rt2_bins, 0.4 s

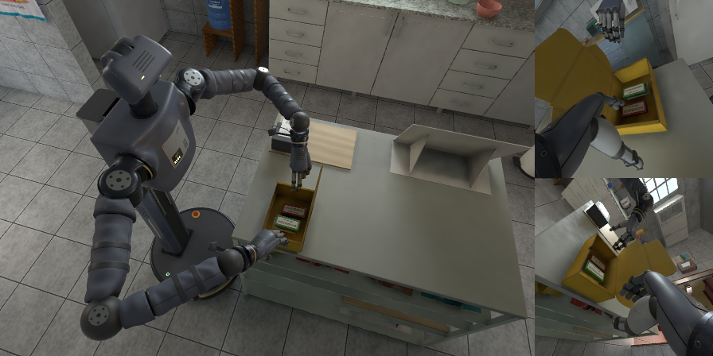R 504 -188 1033, 40 15 -90, 20 95 24, 39, tips 15 20 124, 21 74 125, 4 74 125, -13 75 121, -27 77 109. L 498 136 989, -4 -3 -100, -37 93 -1, 96, tips 15 12 123, 24 -106 124, 6 -106 125, -10 -40 66, -21 -39 59. Base. Camera 586 -565 2002, -15 54 -83, 96 28 1

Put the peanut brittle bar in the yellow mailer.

0 128 128 128 128 128 128 150 128 128 128 128 128 128 128 128 128 128 128 128 128 128 128 120 201 136 130 133 176 0 128 128 128 128 128 128 128 128 128 128 128 128 128 128 128 128 128 128
